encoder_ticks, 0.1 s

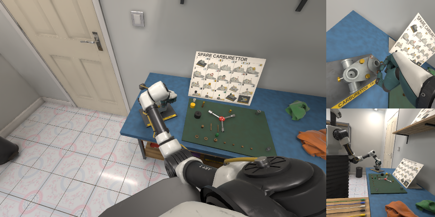R joints 26 -4 84 -33 -85 49, 542 -286 102, 0 0 -100, 61 -79 0, 0, tips 18 36 107, 19 57 108, 7 43 74, -10 40 66, -22 40 59. Torso joints 395. Base. Head -26 49. Camera 67 -37 694, 58 -28 -76, -43 -90 0
2339,2005,3003,1677,1079,2605,0,18,36,107,19,57,108,7,43,74,-10,40,66,-22,40,59,395,0,0,2048,1756,2603

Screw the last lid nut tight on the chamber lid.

2381,1987,2921,1606,1018,2777,0,18,37,105,19,54,107,7,43,72,-10,40,63,-21,40,57,395,0,0,2048,1757,2603
